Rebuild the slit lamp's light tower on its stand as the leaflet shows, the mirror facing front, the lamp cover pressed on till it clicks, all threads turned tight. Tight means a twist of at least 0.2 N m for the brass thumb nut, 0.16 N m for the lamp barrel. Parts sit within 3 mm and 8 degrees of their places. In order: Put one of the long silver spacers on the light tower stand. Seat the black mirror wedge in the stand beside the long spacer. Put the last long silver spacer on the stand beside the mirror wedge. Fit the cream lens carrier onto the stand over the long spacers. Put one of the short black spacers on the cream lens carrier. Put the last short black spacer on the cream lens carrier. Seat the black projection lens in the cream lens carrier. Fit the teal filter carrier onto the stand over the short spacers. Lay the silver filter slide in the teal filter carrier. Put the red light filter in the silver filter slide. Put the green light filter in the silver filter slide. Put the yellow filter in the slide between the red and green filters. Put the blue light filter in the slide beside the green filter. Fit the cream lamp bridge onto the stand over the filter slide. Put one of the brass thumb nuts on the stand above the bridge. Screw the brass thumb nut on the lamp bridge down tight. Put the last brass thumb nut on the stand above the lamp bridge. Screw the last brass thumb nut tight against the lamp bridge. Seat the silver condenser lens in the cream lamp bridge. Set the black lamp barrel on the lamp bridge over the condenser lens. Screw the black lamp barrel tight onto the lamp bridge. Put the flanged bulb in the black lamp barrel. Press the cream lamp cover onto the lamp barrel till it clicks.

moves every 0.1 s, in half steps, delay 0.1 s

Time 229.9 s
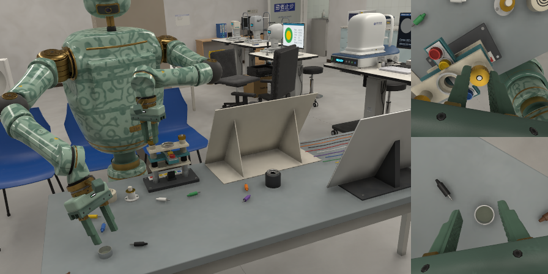C520 R426637447531594484454500411052e358559499 L447608543500600500413500550025e502559590

hold
L503504503500506500500
hold
L503504503500502500510
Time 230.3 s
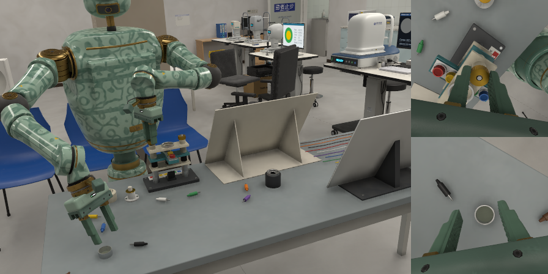C520 R426637447531594484454500411052e358559499 L447608543500600500434500575025e501562591

hold
hold
hold
L500498500500492500500
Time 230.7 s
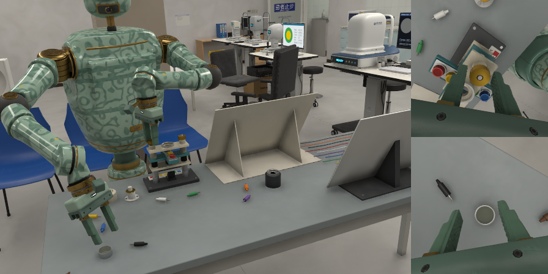C520 R426637447530594484454500411052e358559499 L448609543500600500435500576035e501563591

L500498500500452500500
L500498500500408500500
L500500500500386500500
L500498502502380500500
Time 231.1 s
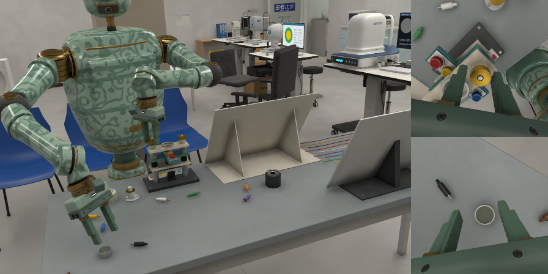C520 R426637447531594484454500411052e358559499 L448608543500600500414500550035e502559590

L500498502502380500500e503466495
L498498500500380500500
L498498502500380500500
L500498502502380500500
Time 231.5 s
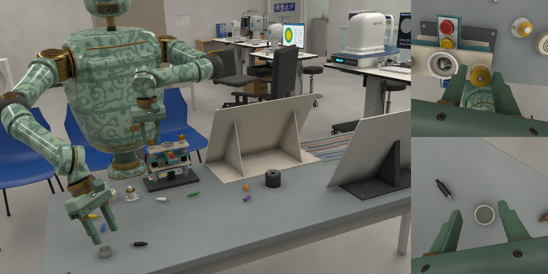C520 R426637447531594484454500411052e358559499 L448608543500600500405500467035e503552589

L500498502502380500500
L500500502502382500500
L500498502500382500500
L500498500500380500500
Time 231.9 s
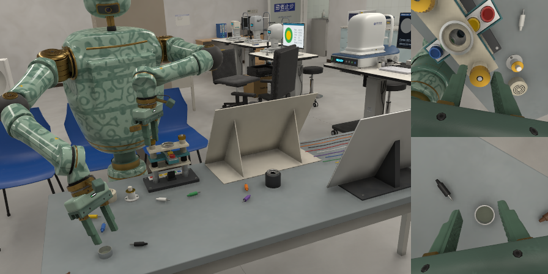C520 R426637447531594484454500411052e358559499 L448608543500600500463500407035e503543589

L500498500502380500500
L500500502502380500500
L498498502502380500500
L498498502500380500500
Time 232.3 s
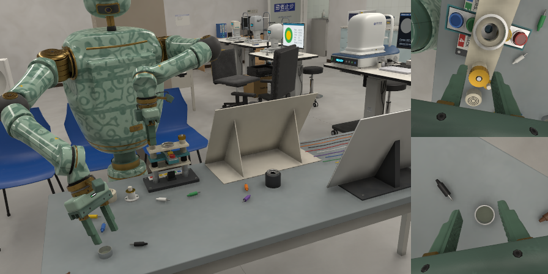C520 R426637447531594484454500411052e358559499 L448608543500600500547500412035e501535588

L500498500500380500500
L500498502502380500500
L500498500502380500500
L500498500502380500500
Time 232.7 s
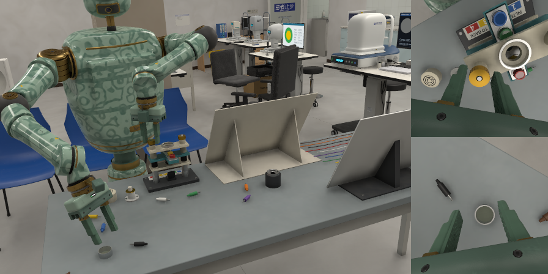C520 R426637447531594484454500411052e358559499 L447608543500600500598500479035e498526587

L500498502500382500500
L500498502500390500465
L500498502500428500500
L500498500500472500500
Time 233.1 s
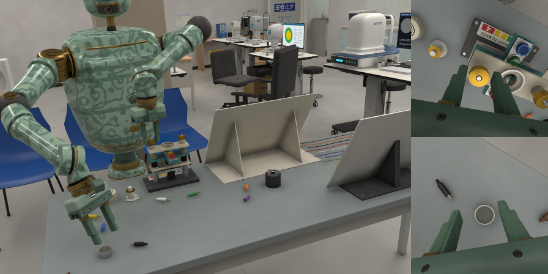C520 R426637447531594484454500411052e358559499 L447608543500600500581500558026e493518586

L500498500500496500500
L500498500500508500500
L500498500500550500500
L500498500500596500500
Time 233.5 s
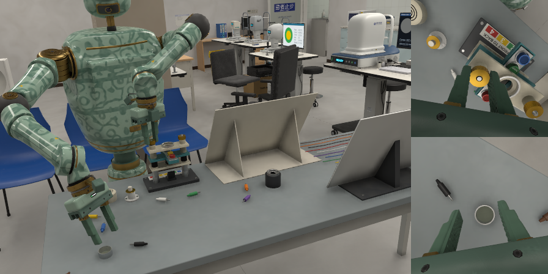C520 R426637447531594484454500411052e358559499 L447608543500600500574500567025e492517586

L500498500500620500500
L500498500498624500500
L500498500498626502500
L500498500500626502500
